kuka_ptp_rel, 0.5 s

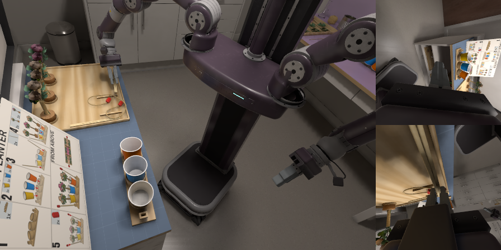R joints 76 62 51 33 -152 -70 -150, 241 -499 57, 31 58 -75, -84 54 7, 12. L joints 78 33 36 126 91 44 50, 246 326 181, 64 -31 -70, 45 -59 67, 0. Torso joints 766. Base. Camera 729 242 762, -58 -34 -75, -64 76 15

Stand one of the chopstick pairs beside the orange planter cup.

R: PTP_REL {A1 -3.39, A2 -8.40, A3 4.75, A4 11.13, A5 6.17, A6 3.20, A7 30.35}
R: GRIP(0.0)
